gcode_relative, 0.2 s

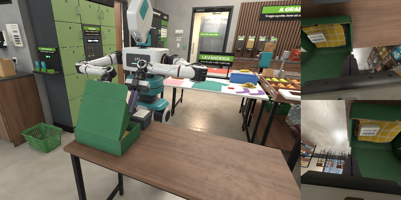R 548 -64 186, 81 5 -58, -4 100 3, 3. L 514 199 200, 62 9 -78, -17 98 -2, 2. Base. Camera 1123 663 558, -81 -46 -36, -50 87 2

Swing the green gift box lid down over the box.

T1 G91 G1 X-6.2 Y-1.0 Z-8.2 A0.4 B-4.0 C0.0 S4.2
T2 G91 G1 X-7.8 Y-0.8 Z-8.5 A0.5 B-3.6 C0.0 S4.0
